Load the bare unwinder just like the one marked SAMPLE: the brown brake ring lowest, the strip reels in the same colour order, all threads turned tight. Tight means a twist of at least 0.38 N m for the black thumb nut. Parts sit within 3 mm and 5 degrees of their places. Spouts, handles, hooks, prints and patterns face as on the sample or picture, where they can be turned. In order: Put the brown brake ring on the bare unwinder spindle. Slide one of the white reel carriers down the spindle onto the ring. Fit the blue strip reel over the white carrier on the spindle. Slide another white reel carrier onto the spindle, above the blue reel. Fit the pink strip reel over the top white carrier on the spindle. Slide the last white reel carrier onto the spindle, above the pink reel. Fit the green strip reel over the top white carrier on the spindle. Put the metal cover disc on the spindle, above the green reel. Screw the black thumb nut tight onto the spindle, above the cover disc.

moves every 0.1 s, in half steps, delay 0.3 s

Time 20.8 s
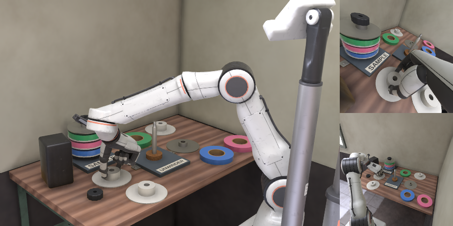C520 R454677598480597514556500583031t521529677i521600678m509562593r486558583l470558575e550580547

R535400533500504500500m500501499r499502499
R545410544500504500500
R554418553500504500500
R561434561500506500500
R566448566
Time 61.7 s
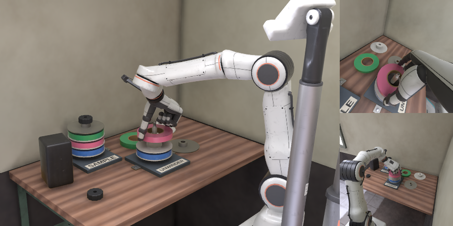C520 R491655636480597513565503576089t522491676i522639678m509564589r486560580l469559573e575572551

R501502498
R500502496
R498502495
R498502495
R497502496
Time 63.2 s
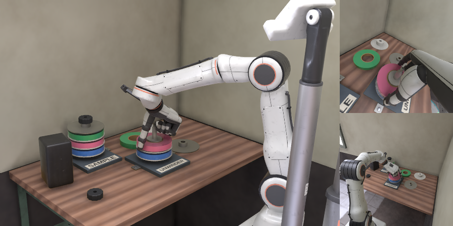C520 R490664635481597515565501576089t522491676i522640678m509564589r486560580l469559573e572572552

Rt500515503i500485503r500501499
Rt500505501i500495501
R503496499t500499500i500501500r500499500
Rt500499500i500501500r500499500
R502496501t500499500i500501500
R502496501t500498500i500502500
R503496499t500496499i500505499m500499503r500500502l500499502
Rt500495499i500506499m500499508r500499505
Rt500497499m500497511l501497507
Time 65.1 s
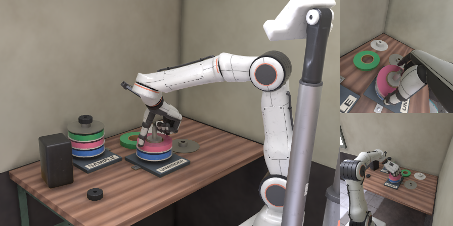C520 R490659635481597515565501576084t521496677i522642678m509562605r486557594l470555584e574572551

R506470552i500487500
R505486580500498500500t500503500i500498500
R506504597500496500500t500511501i500496500m500500499r500500499l500500499
R508510602t500505500i500496500m500500501r499500500l501500500
R508516602502496501500t500507500i500495500r500500501l501500500
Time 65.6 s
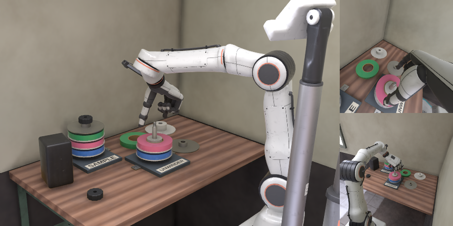C520 R491642641481597515564501577079t521491676i522621678m509562605r486557594l470555585e575572551

R507520604t500509500i500496500r500500501l500500501
R507522604504498500500t500512500
R508522602504496500500t500512500
R507526599504496502500t500511500
R508528602504496502500t500504500i500495500m500500499r500500499l501500499
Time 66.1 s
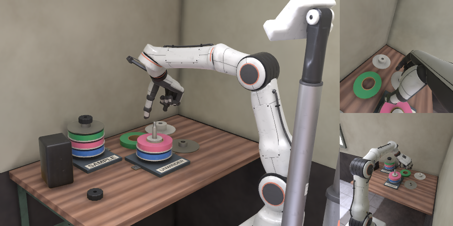C520 R492645666481597513561502579067t521500677i522616678m509562606r486557594l470555584e566576563

R507532599t499500500i499500500l501500500
R507538595504498502500t500503500i500501500
R507548590504496502500
R505558580i500501500
R503556557504498502500m500500501
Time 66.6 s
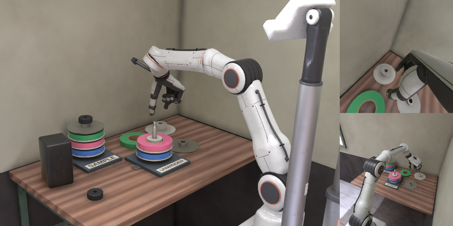C520 R493654697481597512559501581051t521515677i521612678m509562605r486557594l470555584e558585580

R502546528
R500526509
R499512502
hold
hold
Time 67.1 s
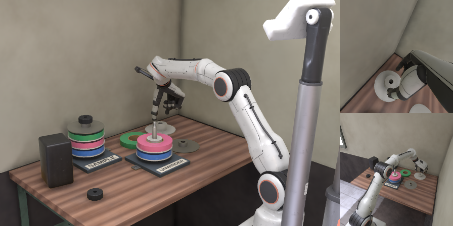C520 R494667715480597512556501583049t521518677i521614678m509562605r486557594l470555585e553595593

R501498498
hold
R501500498t500502500i500498500
R499512497t500505500i500495500
R496528496i500495500
R496538496t500505500i500495500
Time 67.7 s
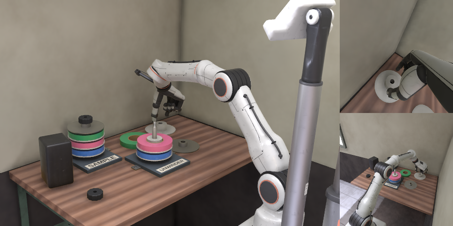C520 R494669715480597513557500582049t521518677i521614678m509562606r486557594l470555585e553595593

R499536497m500500499
R501522498t499500500i500499500
Rt500501500
hold
hold
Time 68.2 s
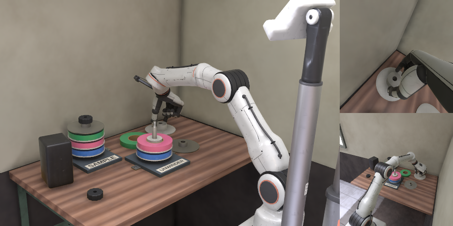C520 R493676715480597514557500582040t521524677i521609678m509562606r486557594l470555585e552597594

Rm500500501
hold
Rt500505500i500495500
Rt500506500
Ri500495500
Rt500501500i500498500
Rt500507499i501492499m500500497r500500498l500500498
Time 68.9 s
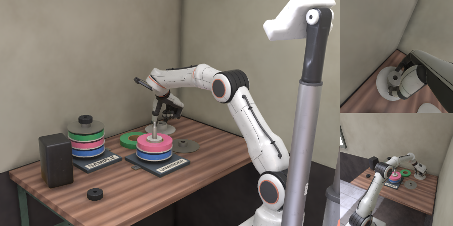C520 R494678715480597514557500582038t521526677i521607678m509562606r486557594l470555585e552597594

Rt501514497i502485497m500499495r500500496l500500496
Rt501518496i502482496r500500496l501500496
Rm500500495r500500496l501501496
Rt501518497i501482497m500500495r500500496l501501496
Rr500501496
Rt502518497m500500496r500501496l500501497
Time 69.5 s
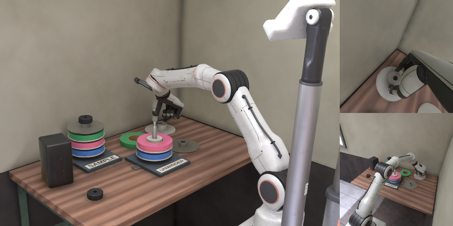C520 R494678715480597514557500582031t521530676i522603678m509561601r486557590l470555581e552597594

Rm500500496r500501496l500501497
hold
R501480494m500500496r499501496l500501497
R502458487
R501434467m500501497r499502498l500501498
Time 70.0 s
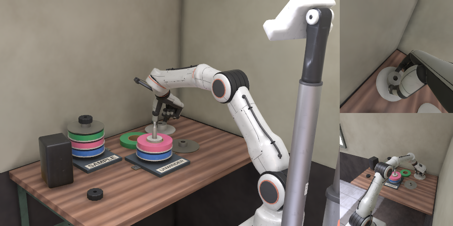C520 R494678715480597514557500582031t521530677i521603678m509562594r486558584l470557576e552597594

R499422444500502500500
R498422428500504500500i503482496m500502498r500502499l500501499
R497430420
R497438416498502499500
R497440411498504499500
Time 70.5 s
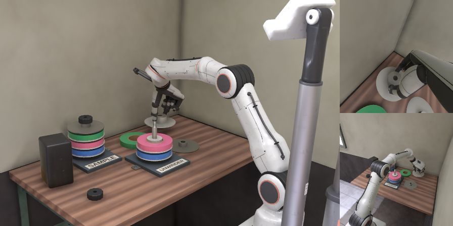C520 R493664706480597514557500582031t521530677i521603678m509562590r486559580l469559573e555591588

R498442410498504499500
R499446408
R499448408496502498500
R497448407496504498500
R495448406498504499500
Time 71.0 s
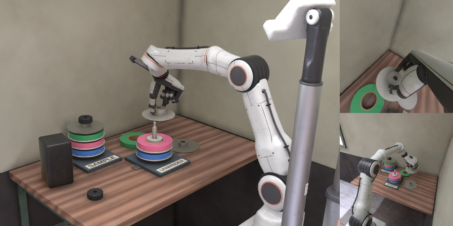C520 R492647682480597516560500580032t521530677i522603678m509564589r486560580l469559572e562580571

R497452407
R497456403498502499500
R498462401496504498500
R498478405
R499496417498502499500
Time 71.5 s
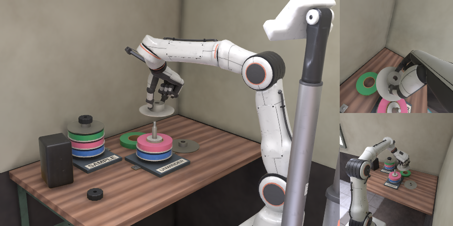C520 R491635659480597516562499578032t521530677i522603678m509564589r486560580l469559572e570574558

R500516442498502499500
R500530469
R501526489
hold
R503500499
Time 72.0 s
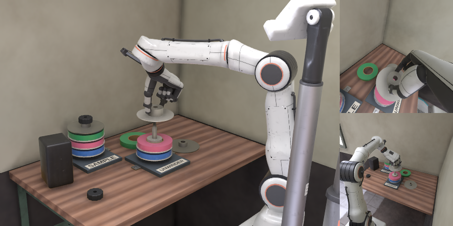C520 R490632636481597517564499577032t521530677i522603678m509564589r486560580l469559572e577572549

hold
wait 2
R500502500
R500508500
R502514501
R502518501
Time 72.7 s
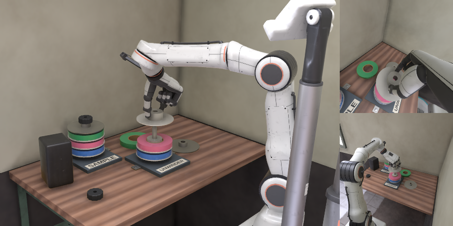C520 R490635635482597516564500577032t521530677i522603678m509564589r486560580l469559572e577572549

R502520501
R503524499
R503530499
R503538499
R502546501
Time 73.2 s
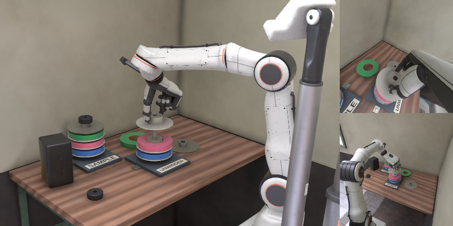C520 R490639635482597516564500577032t521530677i522603678m509564589r486560580l469559572e576572550

R502552501
R503540499
R503522499
R501506498
R503502499
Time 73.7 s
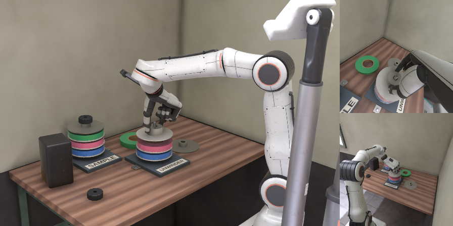C520 R490651635482597516564500577032t521530677i522603678m509564589r486560580l469559572e575572550

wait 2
Rt501514498i501487498r500501499
R501498498t500505499i500496499
R501496498t500499500i500501500r500499500
R502492501t500499500i500501500r500499500
R502480501t500498500i500501500
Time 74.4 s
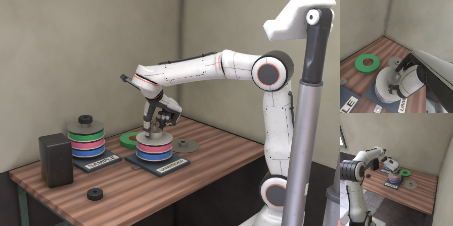C520 R490654635481597516564500577032t522530677i522603678m509564589r486560580l469559572e575572550

R502470501t500498500i500502500
R503466499t500494500i500505500m500499503r500500502l500499502
R503472499t500490500i500511500m500499508r500499505
R502482501i500509500m500497510l501497507
Rm500498510r500498509l501499504
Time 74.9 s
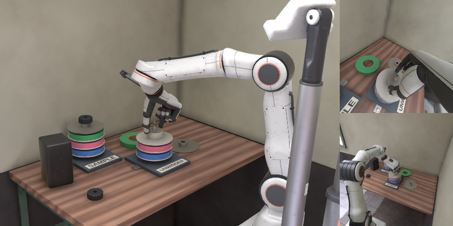C520 R490650635482597516564500577037t522527677i521606678m509564589r486560580l469559572e575572550

Rm500500508l501498508
Rm499501506r500499506
Rr500500501l500500501
Rt500496501i501505501m499500507
Rt500487502i505513502m499502529r499500500l500501499
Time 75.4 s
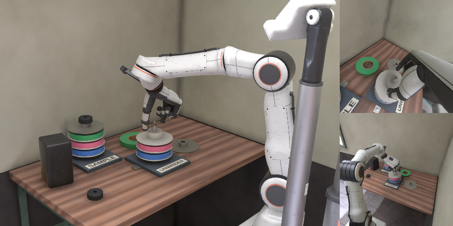C520 R490647635482597516564500577050t522517677i521616678m509561603r486557590l469556581e576572550

Rt500476500i507526500m498530559r500500502l501500501
Rt500475498i508526498m500576564r500500503l501500502
Rt500480497i508517498m501575542l500500502
Ri506508498m502554513l500500502
Rm502524500l500499502
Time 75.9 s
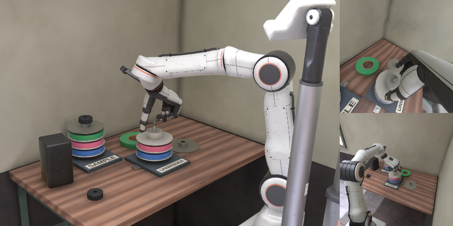C520 R490647635482597516564500577085t521499678i527636679m507575652r486557592l469557581e576572550

Rm501511499l501499501
R502498501l501499501
R496490512i500504499
R489484528
R477490551
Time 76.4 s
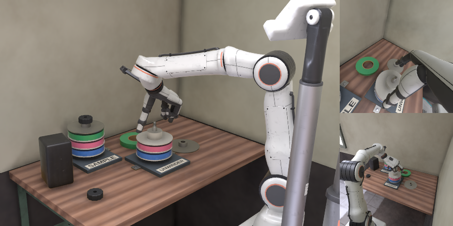C520 R490647635482597516564500577136t521484675i534645678m509648678r486557593l470556584e576572550

R466500573
R461508583496496498500
R459512587496492496500
R458520589495486491500
R458530586494482490500
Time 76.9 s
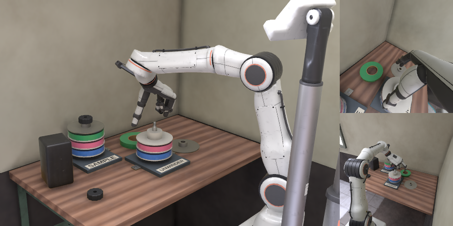C520 R483645648482597515564500577136t521484675i534649677m509649678r486557593l470555584e568574555

R460546581492482489500
R465560572495482488500
R473572554496482489500
R482576536496482489500
R490564520497486492500
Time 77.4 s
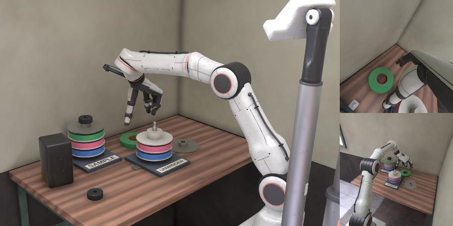C520 R472655671492600504553501585136t521484675i534649677m509649678r486557593l470555584e549586573

R496548507498490495500
R500524500
R501508498
hold
hold
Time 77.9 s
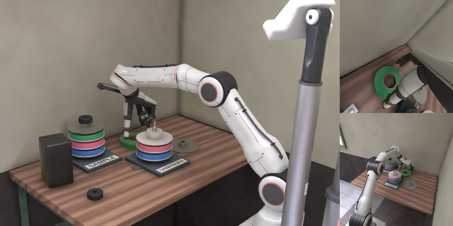C520 R469671678500600499542501591136t521484675i534649677m509649678r486557593l470555584e541596582

hold
hold
R500514500t500503501i500497501m500497500
R498532499
R499540497
R501534498
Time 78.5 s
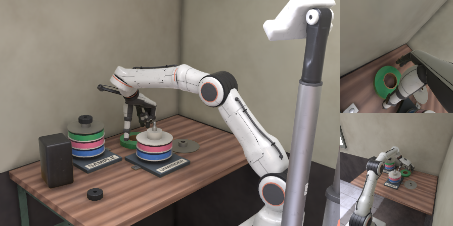C520 R469672678500600500541500591136t521484675i534649677m509649678r486557593l470555584e541595581

R501520498
hold
hold
hold
Rt500503500i500498500m500497500
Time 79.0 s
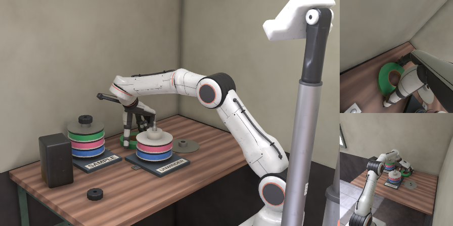C520 R468681677500600500541500591136t521487676i534646678m509646678r486557593l470555584e540597582

Rt500505500i500495500m500495500
Rt500505500m500495500
Rt500501500i500501500m500495500
Rt500506501i500499500m500499500
Rt500513503i500495502m500496501r500500497l500501497
Rt500520503i499491502m500492501r500500496l501500496
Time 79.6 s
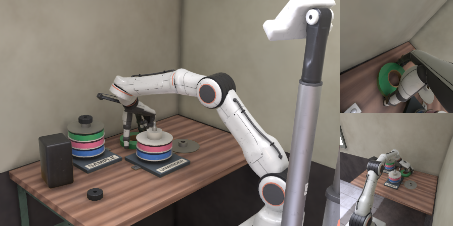C520 R468681677500600500541500591130t522491676i534642678m509643678r486557593l470555584e540597582

Rt500519503i499491502m500490501r500500496l501501496
Ri499490502r500500496l501501496
Rr500500496
Rr500500496l500501497
Rr500501496l500501497
hold
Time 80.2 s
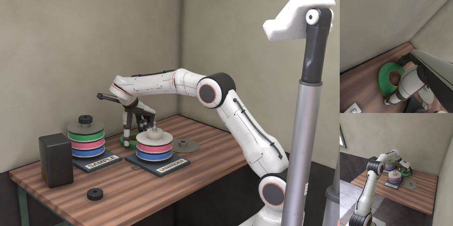C520 R468681677500600500541500591127t522493677i534642678m509642678r486557588l470557579e540597582

R503494499r499501496l500501497
R503476499500502500500
R504450497500504500500r499501497l500501497
R505422494500508500500
R508404488500510500500r500502498
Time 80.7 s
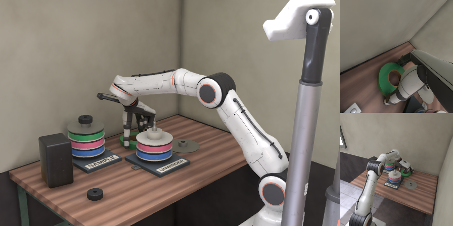C520 R469680677500600500541500591127t522493677i534642678m509642678r486558583l470558575e540597582

R511394478500510500500
R515394470500508500500
R522402460500508500500
R527412451498510499500
R533422438498510499500
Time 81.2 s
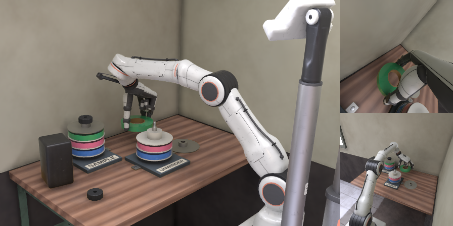C520 R470657674500600500548500588127t522493677i534642678m509642678r486560580l469559572e541594580

R539432430498510499500
R543440421498510499500
R543454417498510499500
R546466411498510499500
R547482414497510496500
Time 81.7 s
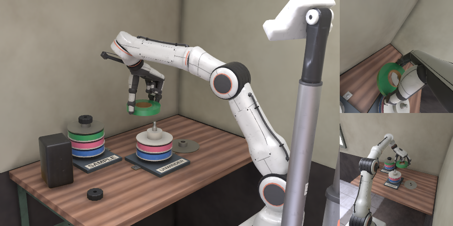C520 R478636658499600501556500583127t522493677i534642678m509642678r486560580l469559572e549585571

R537506434497508496500
R524532456496506498500
R514548476496504498500
R507554490499504497500
R504552497
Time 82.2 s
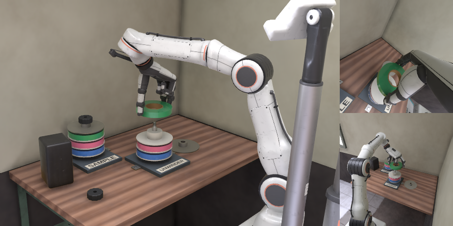C520 R489632638499600501563500578127t521493677i534642678m509642678r486560580l469559572e562576558

R503544499
R503522499
R503506499
hold
hold
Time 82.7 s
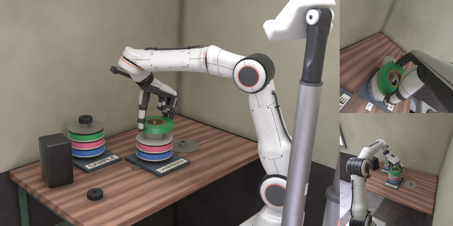C520 R490646636500600500565500576127t521493677i534642678m509642678r486560580l469559572e563576557

hold
R504498502491500509500
R506500505484500514500
R506500505488498510500
R504504502494498504500
R501506498497500501500
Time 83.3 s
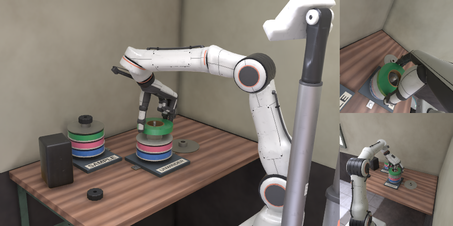C520 R490647636496600496565506576127t521493677i534642678m509642678r486560580l469559572e564575557

R501504498
R500500496
R498500495
R498500495502500501500
R498502495503500499500
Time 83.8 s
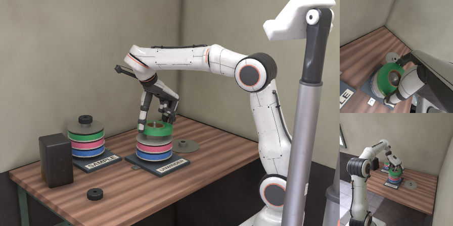C520 R490649636494599491564511576127t521493677i534642678m509642678r486560580l469559572e565575558

R500504496504500497500
R501508498504500496500
R501516498508500493500
R501522498510500494500
R501520498507500495500
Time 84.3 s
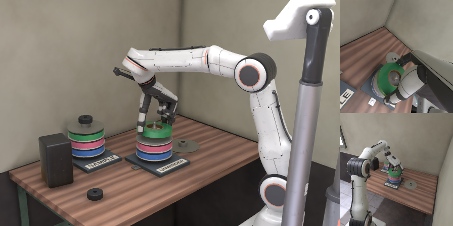C520 R489650635495600493564509576127t521494677i534642678m509642678r486560580l469559572e564575558

R503512499
R503506499
hold
R503498499500500500500
hold
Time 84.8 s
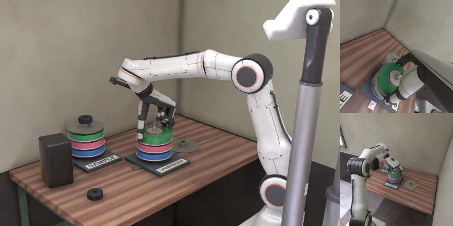C520 R489656635500600499564501576127t521493677i534642678m509642678r486560580l469559572e562576558

Rt500513502i500493501m500493500r500501499
Rt500504501i500498501m500498500r500501500
R503496499t500499500i500501500m500501500r500499500
Rt500499500i500501500m500501500r500499500
R503496499t500499500i500502500m500502500
Rt500499500i500501500m500503500
R502494501t500494499i500503499m500504500r500500502l500499502
Ri500502499m500504500r500497504
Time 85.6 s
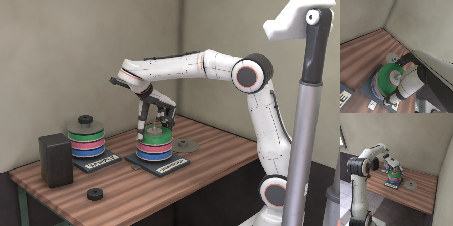C520 R489656635500600499564501576132t521491677i534644678m509644678r486559580l469559572e562576558

R503498499i500506498r500498508l501497507
Ri500507498r500499506l501498505
Rr500500504
Ri500503499r500500503l500500502
R503488499t500509501i500493501m500495500r499500506l501499506
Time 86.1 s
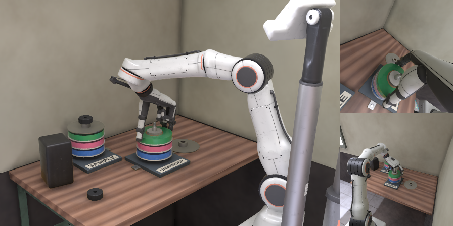C520 R489655635500600499564501576136t521485675i534645678m509649678r486557586l469556577e562576558

R503466499t500515501i500487501m500490499
R504440502t500515501i500486501m500489500r500500504
R506418505500498500500t500512500i500489500m500488500r500500501
R517416515t500512500i500488500m500487500
R531428533500498500500t500513500i500489500m500488500
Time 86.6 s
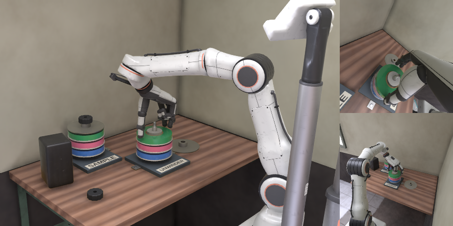C520 R489652635500600499564501576128t521493677i534641678m509644678r486557593l470555584e563576557

R546454552500496500500t500513500i500489500m500488500
R557484566500496500500t500511500i500489500m500488500
R563508576500496500500t500509500i500489500m500488500
R563526576503496499500t500509500i500489500m500488500
R561542570503496499500t500509500i500488500m500488500
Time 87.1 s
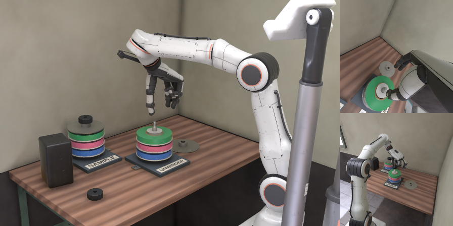C520 R497633644500600499562501578085t521515677i534621678m509623678r486557594l470555585e566575558

R557558566t500508500i500495500m500490500
R548570557504498502500t500502500i500494500m500495500
R538582545504496500500t500502500m500497500
R531590533503496499500
R521596521503496499500t500507499i500496499m500496499r500500497l500501498
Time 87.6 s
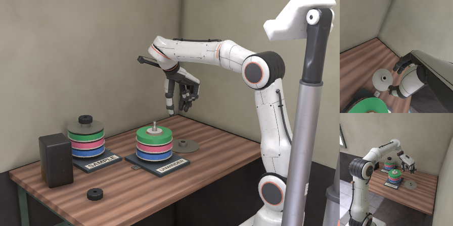C520 R513644664500600498559502580055t521528677i534606678m509604678r486557594l470555585e570574561

R512590512t500501500i500499500m500499500r501500500l500501500
R504570504504498502500i500501500r500500501
R503544499m500502500l500500501
R502518496t500499500m500501500
R501504498
